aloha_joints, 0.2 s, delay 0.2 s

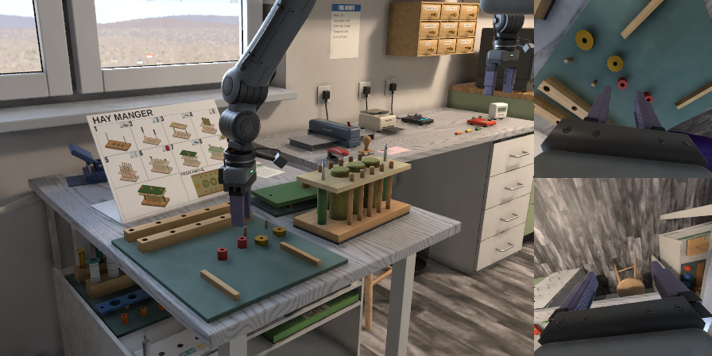R joints 63 73 -85 142 -83 -21 157, 254 -299 1042, 0 0 -100, 0 100 0, 94. L joints 59 76 -119 69 -30 11 133, 270 655 834, 0 0 -100, -66 75 0, 42. Torso joints 580. Base. Camera -606 1207 1253, 78 -55 -30, -58 -81 0
[1.027, 1.330, -2.084, 1.212, -0.532, 0.184, 2.321, 0.44, 1.107, 1.278, -1.486, 2.480, -1.450, -0.365, 2.745, 1.00, 0.580, 0.000, 0.000, 0.000]

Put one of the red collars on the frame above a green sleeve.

[0.958, 1.271, -2.081, 1.144, -0.469, 0.205, 2.351, 0.44, 1.106, 1.278, -1.486, 2.479, -1.449, -0.365, 2.744, 1.00, 0.580, 0.000, 0.000, 0.000]
